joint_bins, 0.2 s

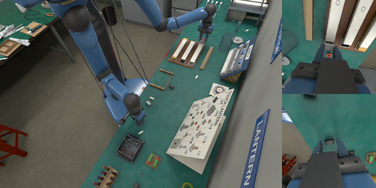R joints 22 -5 116 0 -111 -106, 372 -332 35, 0 1 -100, 99 -11 -1, 47. L joints 30 20 89 0 -109 -120, 486 450 59, 0 -1 -100, -100 0 0, 32. Torso joints 599. Base. Camera 670 -611 908, -36 42 -83, 86 49 -12

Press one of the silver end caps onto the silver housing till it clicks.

128 128 128 128 128 128 128 128 128 124 128 132 128 59 128 128 128 128
